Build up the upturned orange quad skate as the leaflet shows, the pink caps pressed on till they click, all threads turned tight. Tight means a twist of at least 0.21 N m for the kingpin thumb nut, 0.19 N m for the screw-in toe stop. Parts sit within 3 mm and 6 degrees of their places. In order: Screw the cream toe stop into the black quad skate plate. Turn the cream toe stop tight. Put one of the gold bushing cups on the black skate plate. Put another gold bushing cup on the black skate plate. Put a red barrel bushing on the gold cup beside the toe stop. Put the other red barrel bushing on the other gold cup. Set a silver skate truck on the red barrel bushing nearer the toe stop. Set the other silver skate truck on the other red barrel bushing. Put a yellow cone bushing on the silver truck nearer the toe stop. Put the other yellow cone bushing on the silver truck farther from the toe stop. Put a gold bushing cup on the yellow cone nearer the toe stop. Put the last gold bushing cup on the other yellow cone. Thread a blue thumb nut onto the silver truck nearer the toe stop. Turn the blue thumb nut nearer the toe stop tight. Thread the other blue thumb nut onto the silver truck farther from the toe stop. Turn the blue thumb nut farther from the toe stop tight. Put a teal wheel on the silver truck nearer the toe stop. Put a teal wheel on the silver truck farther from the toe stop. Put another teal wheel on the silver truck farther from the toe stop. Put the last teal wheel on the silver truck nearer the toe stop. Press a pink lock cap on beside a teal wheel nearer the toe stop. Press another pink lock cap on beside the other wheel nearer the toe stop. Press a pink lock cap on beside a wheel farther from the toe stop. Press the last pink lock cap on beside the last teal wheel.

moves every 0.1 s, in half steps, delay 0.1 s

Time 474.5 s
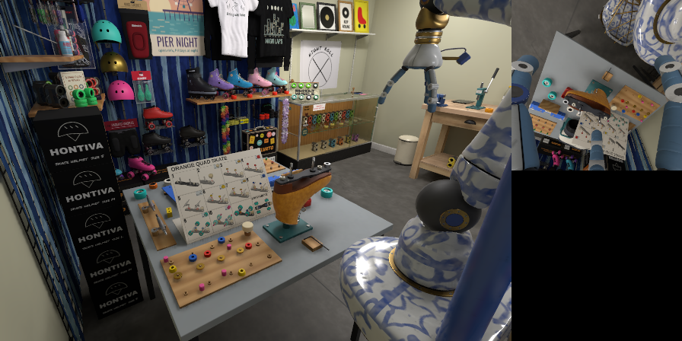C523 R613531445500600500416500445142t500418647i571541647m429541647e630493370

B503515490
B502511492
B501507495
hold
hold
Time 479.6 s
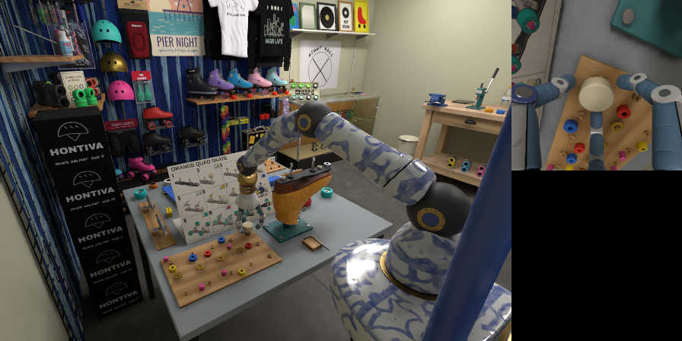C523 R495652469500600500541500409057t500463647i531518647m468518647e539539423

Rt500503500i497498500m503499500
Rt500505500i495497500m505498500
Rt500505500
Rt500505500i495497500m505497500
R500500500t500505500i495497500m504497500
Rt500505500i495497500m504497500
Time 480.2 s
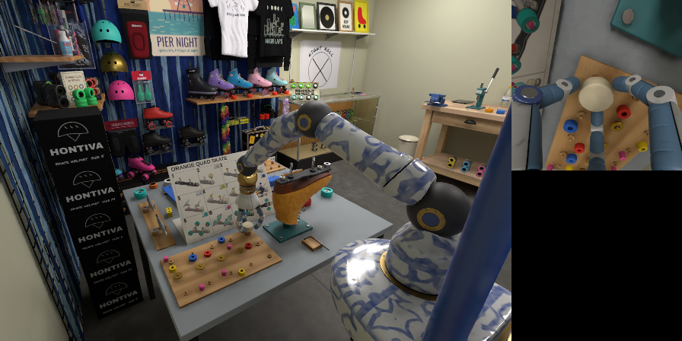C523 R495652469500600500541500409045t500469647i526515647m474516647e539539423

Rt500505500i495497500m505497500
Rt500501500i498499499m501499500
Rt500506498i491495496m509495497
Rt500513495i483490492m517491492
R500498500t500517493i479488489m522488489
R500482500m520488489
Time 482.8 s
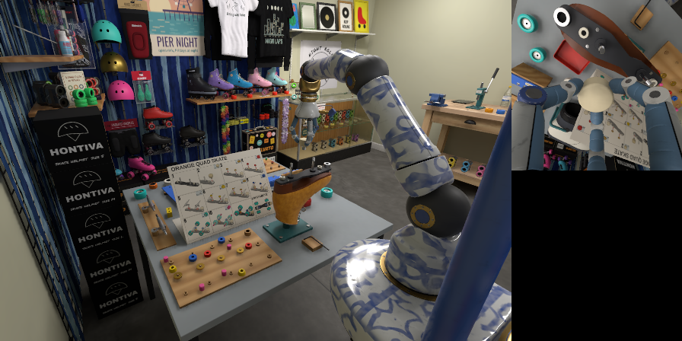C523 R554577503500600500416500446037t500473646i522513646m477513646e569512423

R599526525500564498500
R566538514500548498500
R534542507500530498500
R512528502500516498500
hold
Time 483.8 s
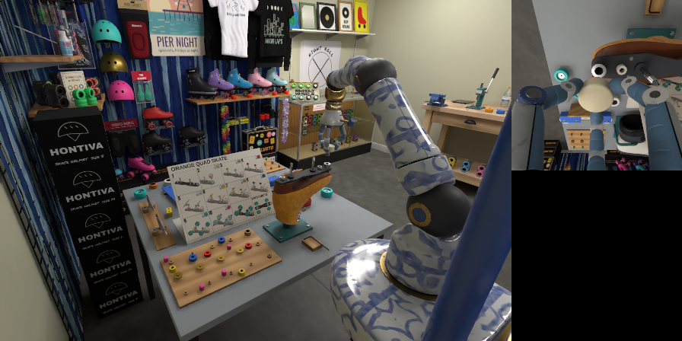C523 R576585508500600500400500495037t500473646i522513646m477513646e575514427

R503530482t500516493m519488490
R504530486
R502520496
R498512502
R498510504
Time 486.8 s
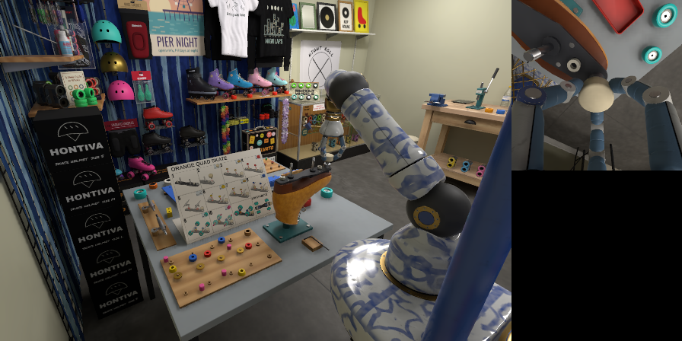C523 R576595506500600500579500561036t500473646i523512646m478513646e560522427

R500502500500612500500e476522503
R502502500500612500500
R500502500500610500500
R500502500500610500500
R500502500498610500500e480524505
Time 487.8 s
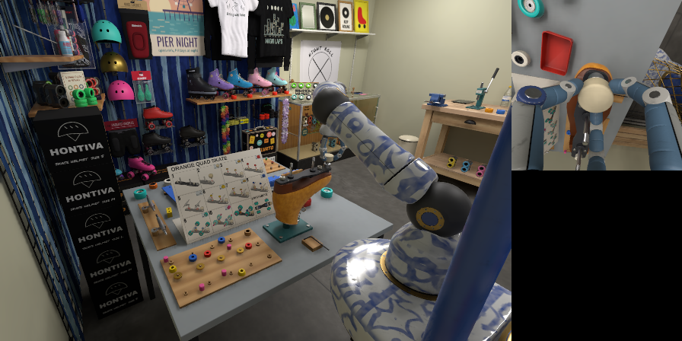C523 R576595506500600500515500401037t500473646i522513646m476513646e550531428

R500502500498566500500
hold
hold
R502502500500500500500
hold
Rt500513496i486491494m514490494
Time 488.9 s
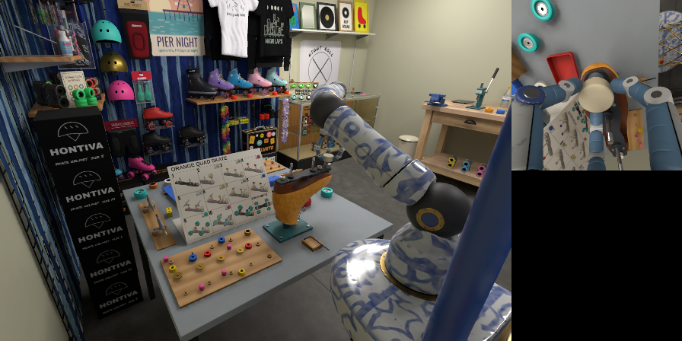C523 R576595506500600500478500402041t500472646i523514647m474514646e549534429

R500500500500410502500t500495500i505502500m497502500e508486498
R500500500500390502500i506503500m497502500
R500500500500388500500
R500498500502388500500
R500498500502388500500m499501500e512482496
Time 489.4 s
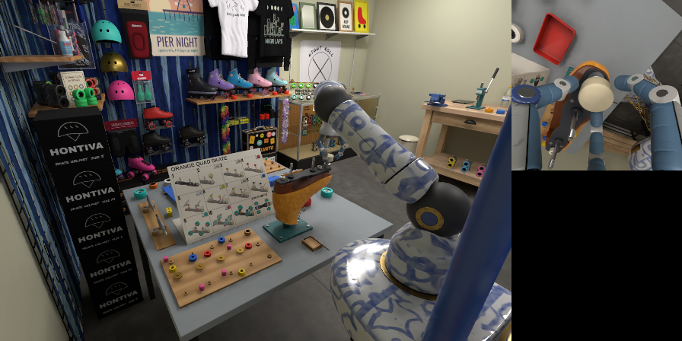C523 R576595506500600500560500420051t500466646i529517647m471516646e552530429

R500498500500388500500
R500500500500388500500
R500500500500388502500
R500498500500388502500e518482497
R500498500500388500500
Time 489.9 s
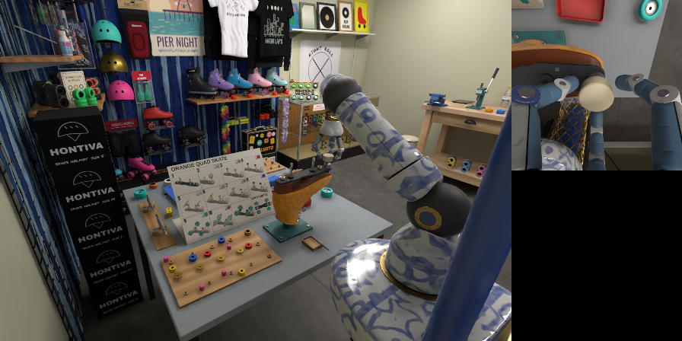C523 R576595506500600500599500513052t500466646i530517647m470517646e556525427

R500500500500386500500
R500500498500388500500
R502498500500390500500e518486497
R500498500500388502500
R500500500500388502500
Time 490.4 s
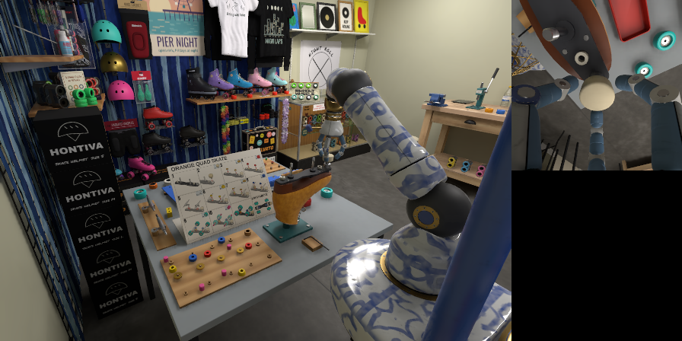C523 R576594506500600500537500593052t500466646i530517647m470517646e561520427

R500500500500386500500
R500500500500386500500
R500498500500388502500e518490499
R500498500500388502500
R500500498500388500500
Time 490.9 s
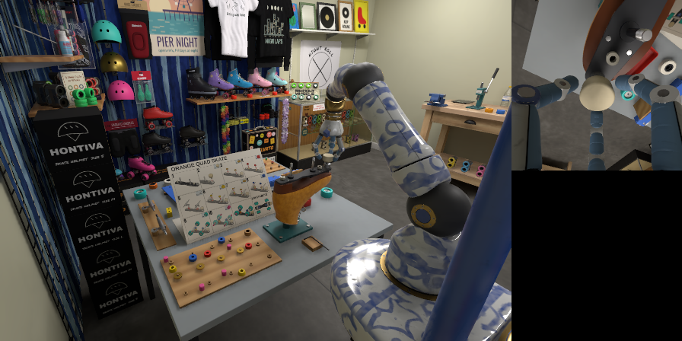C523 R576594506500600500437500577052t500466646i530517647m470517646e568517427

R500500500502388500500
R500500500502388500500
R500500500500388500500
R500498500500388500500
R500498500500388500500e518496501
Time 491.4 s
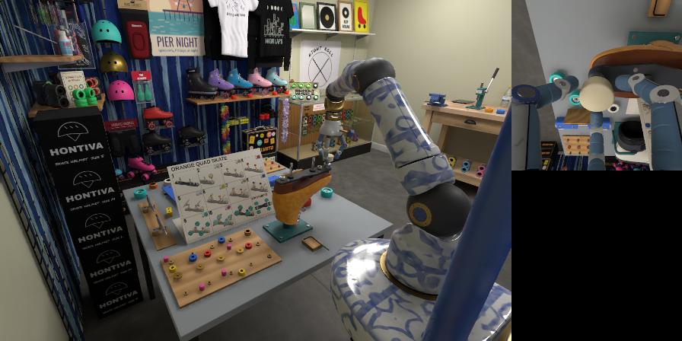C523 R576595506500600500402500483052t500466646i530517647m470517646e574514427

R500500498500388500500
R500500500500388502500
R502498500500388502500
R500498500500396500500
R500500500502436500500
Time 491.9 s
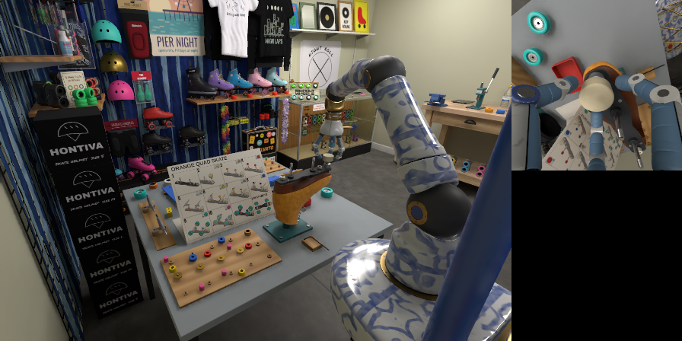C523 R576594506500600500466500406052t500466646i530517647m470517646e581513427

R500500500500478500500
R500500498500496500500
hold
R500500500
Rt500502501i497498500m502499500
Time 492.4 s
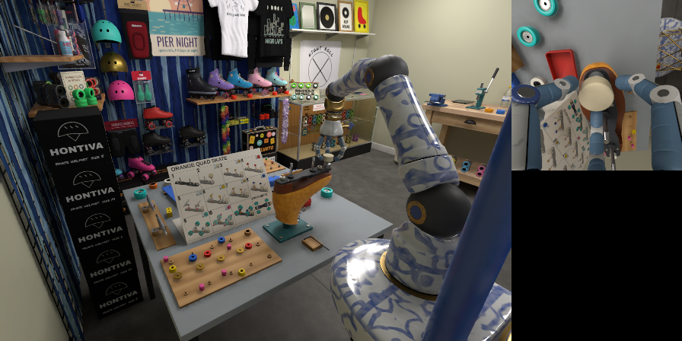C523 R576594506500600500485500401052t500466646i530517647m470517646e582512427

R500500500500504500500t500504501i495497500m504498500
R500500500500506500500t500504500
Rt500506500i495497500m504498500
R500500500500510500500t500506500i495497500m504498500e492502498
R500500500500548500500t500505500i495497500m504498500e484502499
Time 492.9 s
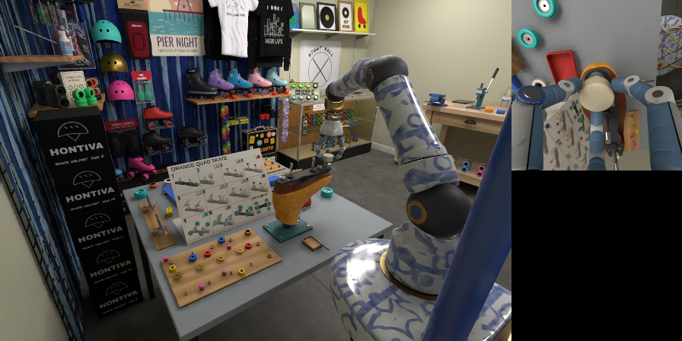C523 R576595506500600500482500402041t500472647i525514647m475515647e582512427

R500500498500590500500t500503499i496498499m503498499
R500500498498608500500t500509496i488494494m510493495
R500500500498612500500t500515493i480490490m517488491
R500500500500614500500t500518492i479489489m520488490
R500498500500612500500t500516493e472506497
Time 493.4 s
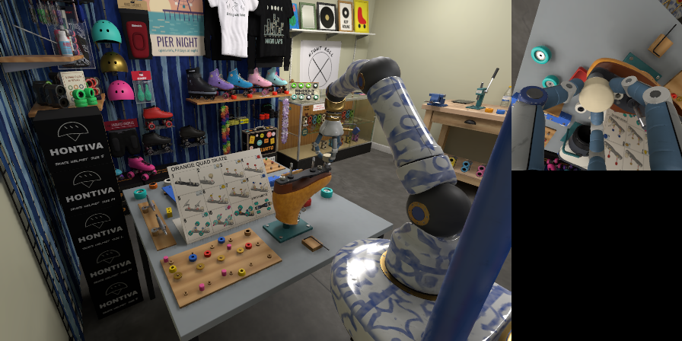C523 R576595506500600500413500451037t500474646i523512646m477514646e577513427

R500498500500612500500
R500498500500612498500
R500498500500612498500i479490490m518487491
R500498502500612500500
R500498502500614500500
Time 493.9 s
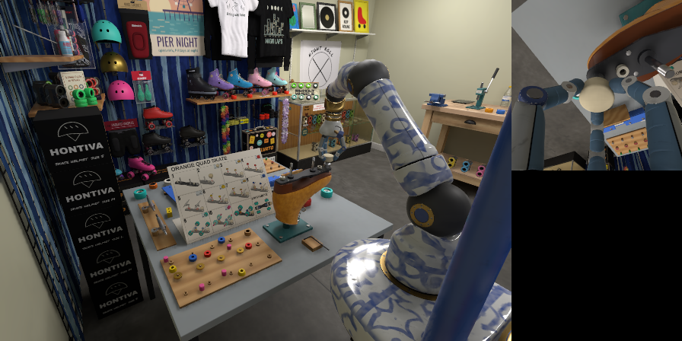C523 R576595506500600500414500551037t500474646i523512646m477514646e571515426

R502498502498614500500e474516499
R502498500500612500500
R502498500500612500500
R502498500500612500500
R502498500498612500500
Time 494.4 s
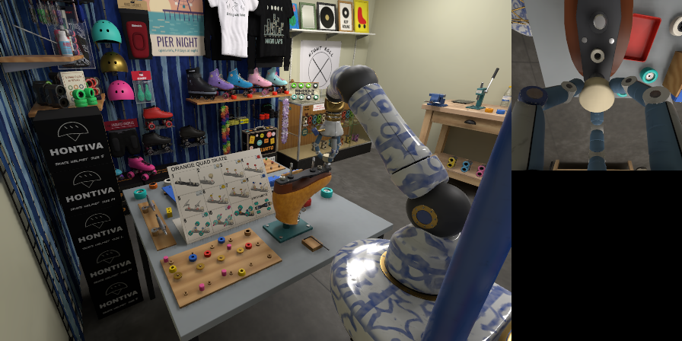C523 R576595506500600500502500600037t500474646i523512646m477514646e565518426

R502498500498614500500e476520503
R502498500500614498500
R502498500500614498500
R502498500500612500500
R502498498500612500500
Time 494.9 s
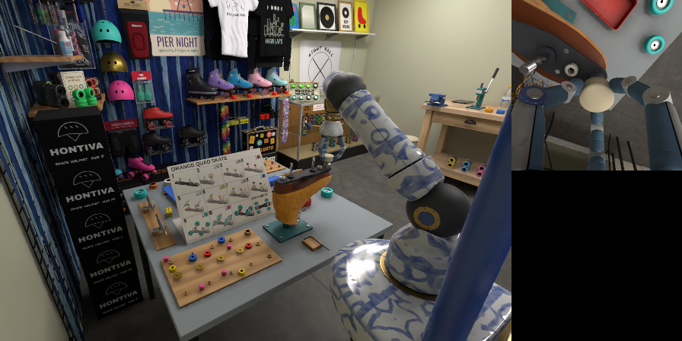C523 R576595506500600500589500546037t500474646i523512646m477514646e559523427

R502498498498612500500e478522503
R502498498498614500500
R502498498500612500500
R502498498500612500500
R502498498498612500500e482524505
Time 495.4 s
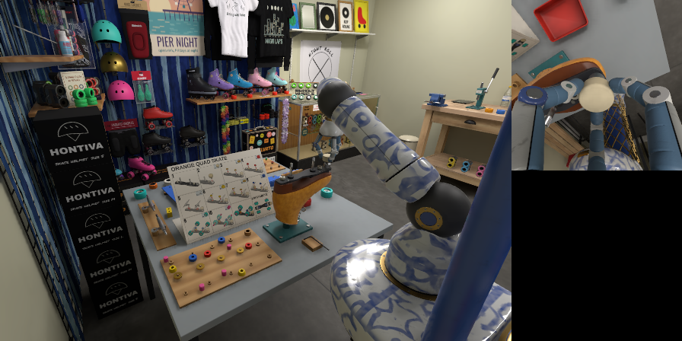C523 R576595506500600500584500445037t500474646i523512646m477513646e554527428

R500498498498612500500i479491490
R500498498500612498500
R500500498500612498500
R500498500500606500500e488522504
R500498500500566500500
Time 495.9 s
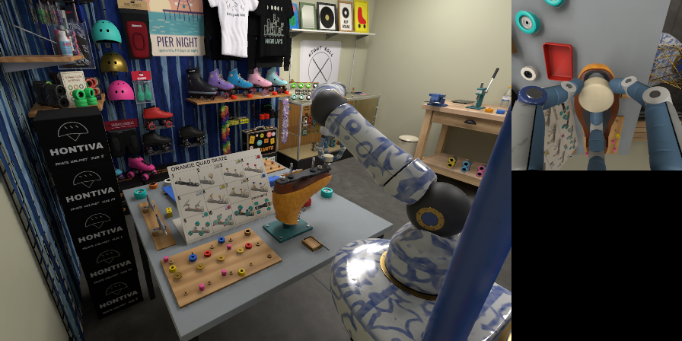C523 R576595506500600500494500400037t500474646i522512646m476513646e549533429

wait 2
R500498500500500500500t500515494i481492491m517489492
Rt500513495i483493492m515490493
Rt500508497i489495496m510493496
R500498500500496500500t500503499i496498499m504497499
R498498500500494500500t500499500i501500500m500500501
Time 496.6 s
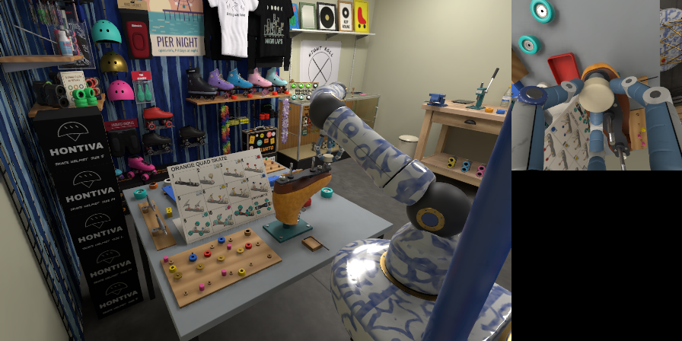C523 R576595506500600500475500403037t500474646i522513646m476514646e548535429

Rt500499500i501500500m499501500
R500500500500492500500t500499500i501500500
R500500500500454500500t500498499i501501499m498501499
R500500500500410500500t500495500i505503500m496503500
R500498500500392500500t500495500i506503499m496503500
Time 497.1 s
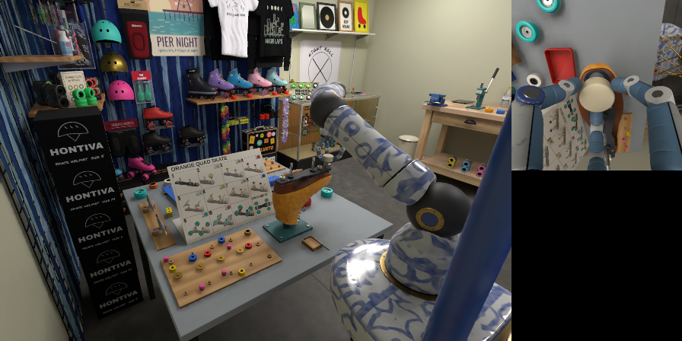C523 R576595506500600500501500400043t500471646i525515647m474515646e549534429

R500498500500388502500i504502500m498502500e512482498
R500500500500388502500
R500500500500388500500
R502498498502388500500
R500498500502388500500m499500500e514482496
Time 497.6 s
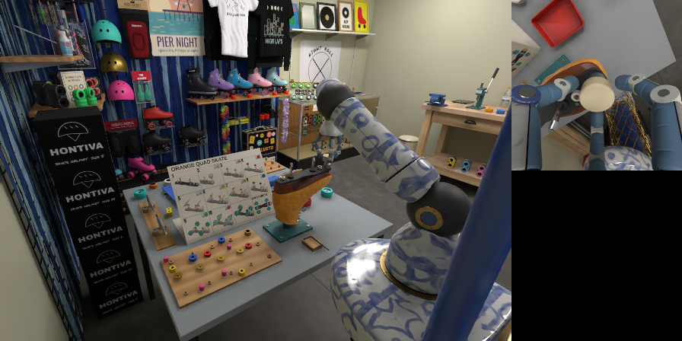C523 R576595506500600500587500452052t500466646i530517646m471517646e553528428

R500500500500388500500
R500500500500388500500
R502498500500388502500
R500498500500388500500e518484499
R500500500500388500500
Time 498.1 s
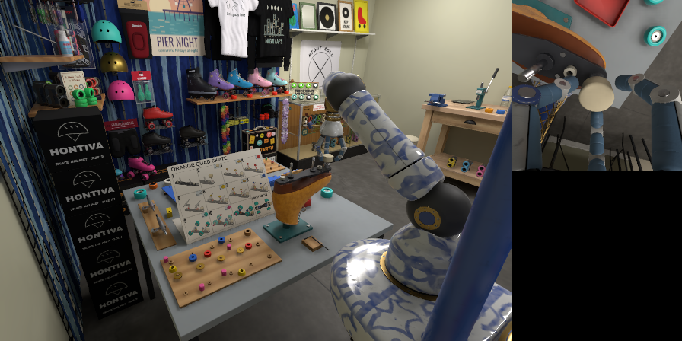C523 R576595506500600500585500553052t500466646i530517646m470517646e558523427

R500500500500388500500
R502498498500388500500
R500498500500388502500e520488499
R500498500500388502500
R500500500500388500500
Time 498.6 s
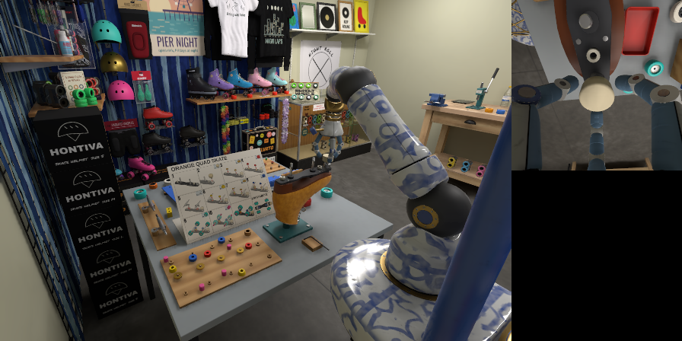C523 R576595506500600500496500600052t500466646i530517646m470517646e564519427

R500500500500388500500
R500498500500388500500
R500500500500388500500e520490499
R500498500502388502500
R500500500500388502500
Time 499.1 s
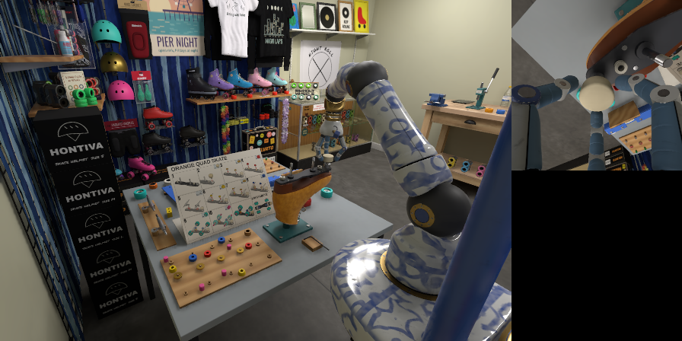C523 R576595506500600500411500546052t500466646i530517646m470517646e570516427

R502500498500388500500
R500498500500388500500e516496499
R500498500502388500500
R500500500502388500500
R500500500500388500500
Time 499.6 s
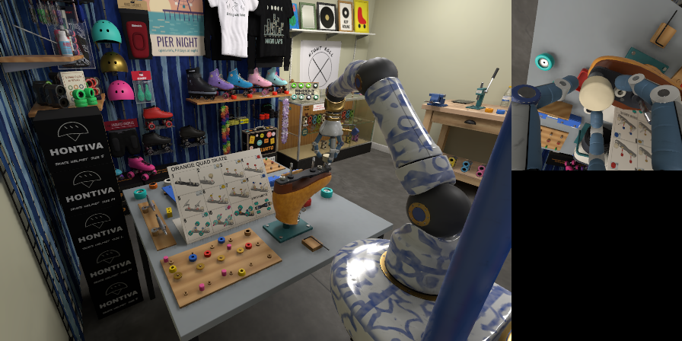C523 R576595506500600500417500445052t500466646i530517646m470517646e576514427

R500500500500388500500
R500500500500396500500
R500498498500434500500
R500498498500476502500
R500500500
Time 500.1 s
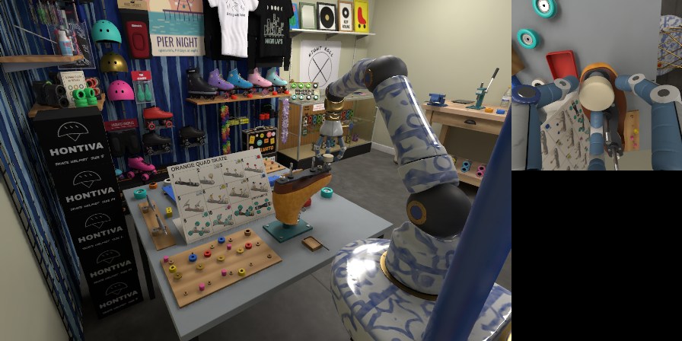C523 R576595506500600500484500401052t500466646i530517646m470517646e582513427

hold
Rt500502500i498499500m502499500
R500500500500504500500t500504500i496498500m504498500
R500500500500506500500t500504500i496498500
Rt500504500i496498500m504498500
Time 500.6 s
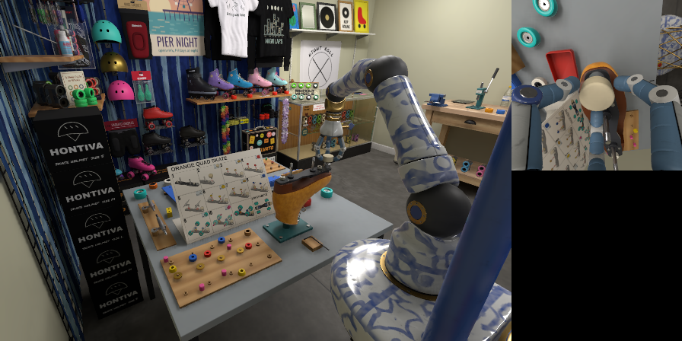C523 R576595506500600500483500402047t500469646i527516646m472516646e582513428

R500500500500510500500t500504500i496498500m504498500
R502500500500548500500t500504500i496498500m504498500e484502497
R500500498500588498500t500499500i500501500m504498500
R498500498500608498500t500503499i495498498m504496498
R500500500498612500500t500510496i487493495m511491495
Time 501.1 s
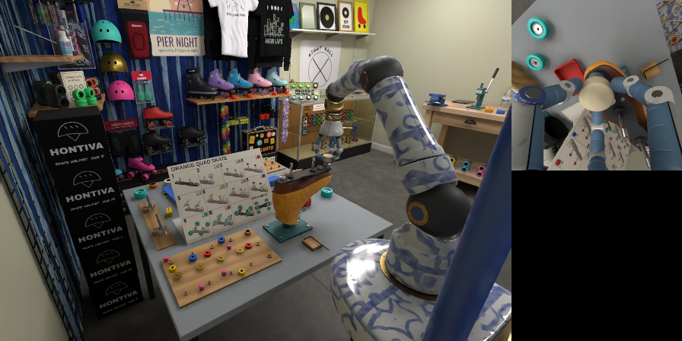C523 R576595506500600500441500419041t500471647i525514647m477515647e579513427

R502500500498612500500t500517493i481489491m517488491
R502498500500614500500t500517493i481488491m518487491
R500498500500614500500e472506497
R500498500500612500500
R500498500500612498500
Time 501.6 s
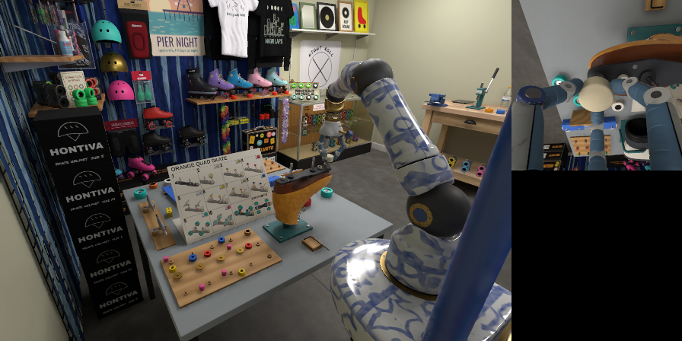C523 R576595506500600500401500513037t500473646i522513646m478514646e573514427

R502498500498612498500m517487491
R502498500498612500500
R502498500500612500500
R502498498500612500500e474512497
R500498498500612500500
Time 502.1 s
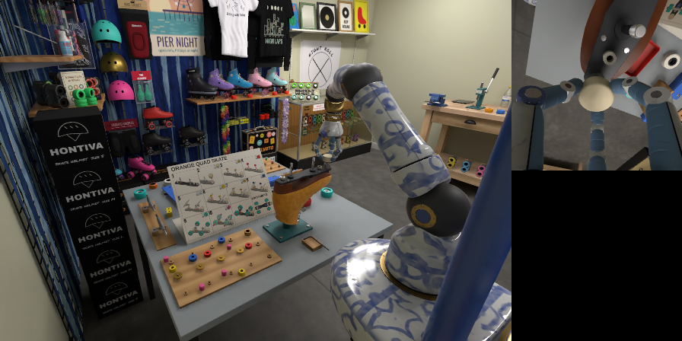C523 R576595506500600500462500593037t500473646i522513646m478514646e567517427

R500498500500612498500
R500498500498612500500
R500498498500612500500
R500498498500614500500i483488491m516486491e474516499
R500498498500612500500
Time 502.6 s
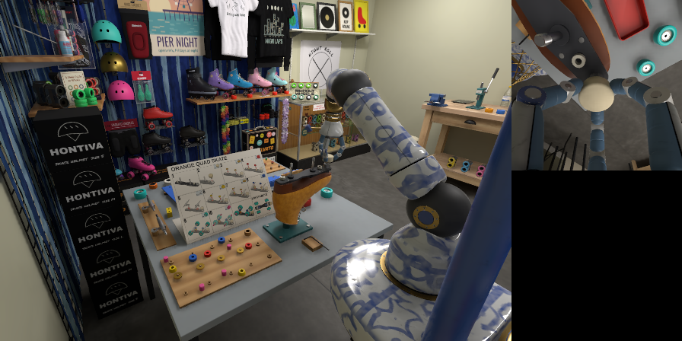C523 R576595506500600500562500578037t500473646i522513646m478514646e561520427

R500498500498612500500
R500498500498612500500
R500498500500612500500e476522503
R500498500500614498500
R498500500500612498500
